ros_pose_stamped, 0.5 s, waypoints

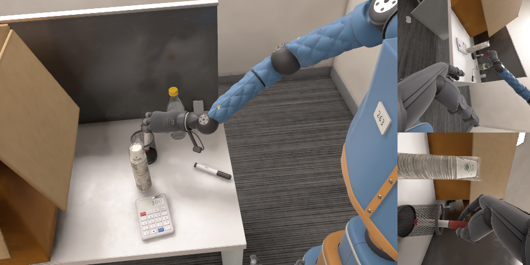R 659 -433 156, 51 -71 -49, 85 34 40, 7, tips 17 29 123, 25 59 125, 6 45 64, -14 43 56. L 341 70 110, -36 -93 11, -82 37 43, 96, tips 17 13 122, 29 -106 123, 6 -107 125, -18 -107 121. Camera 530 502 1004, -3 -72 -70, -100 8 -5
right_pose: {position: {x: 0.6591, y: -0.4334, z: 0.1562}, orientation: {x: 0.563, y: 0.654, z: -0.117, w: 0.492}}
right_gripper: {position: 0.0070}
right_thumb: {thumb_x: 0.0170, thumb_y: 0.0286, thumb_z: 0.1234}
right_index: {index_x: 0.0246, index_y: 0.0594, index_z: 0.1250}
right_middle: {middle_x: 0.0056, middle_y: 0.0449, middle_z: 0.0637}
right_ring: {ring_x: -0.0136, ring_y: 0.0428, ring_z: 0.0562}
left_pose: {position: {x: 0.3412, y: 0.0703, z: 0.1102}, orientation: {x: 0.491, y: -0.453, z: 0.272, w: 0.693}}
left_gripper: {position: 0.0960}
left_thumb: {thumb_x: 0.0168, thumb_y: 0.0126, thumb_z: 0.1220}
left_index: {index_x: 0.0291, index_y: -0.1059, index_z: 0.1235}
left_middle: {middle_x: 0.0056, middle_y: -0.1069, middle_z: 0.1246}
left_ring: {ring_x: -0.0180, ring_y: -0.1070, ring_z: 0.1210}

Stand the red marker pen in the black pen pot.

right_pose: {position: {x: 0.6570, y: -0.4338, z: 0.1277}, orientation: {x: 0.563, y: 0.654, z: -0.117, w: 0.491}}
right_gripper: {position: 0.0000}
right_thumb: {thumb_x: 0.0190, thumb_y: 0.0367, thumb_z: 0.1214}
right_index: {index_x: 0.0236, index_y: 0.0514, index_z: 0.1220}
right_middle: {middle_x: 0.0056, middle_y: 0.0448, middle_z: 0.0637}
right_ring: {ring_x: -0.0134, ring_y: 0.0424, ring_z: 0.0564}
left_pose: {position: {x: 0.3409, y: 0.0706, z: 0.1102}, orientation: {x: 0.491, y: -0.453, z: 0.272, w: 0.693}}
